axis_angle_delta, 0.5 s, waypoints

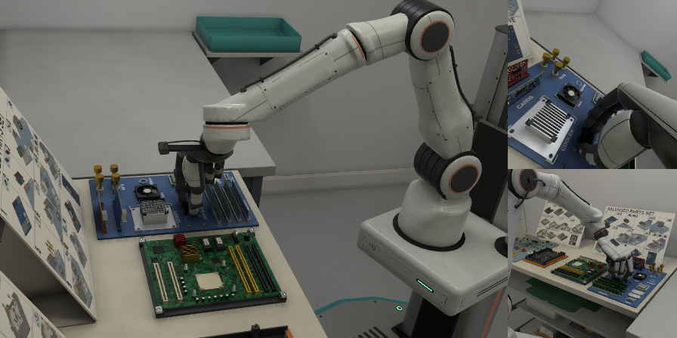R 552 -284 28, 0 0 -100, -32 -95 0, 30, tips 22 41 177, 34 92 178, 9 92 178, -14 58 88, -32 58 78. Base. Camera 1209 690 791, -56 -66 -49, -80 60 11

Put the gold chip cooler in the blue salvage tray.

position: 0.0 0.0 1.7; gripper: 3.1; thumb: 0.0 -0.1 0.0; index: 0.0 0.0 0.0; middle: 0.0 0.0 0.0; ring: 0.0 0.0 0.3; little: 0.1 -0.1 0.3
base: 0.0 0.0 0.0
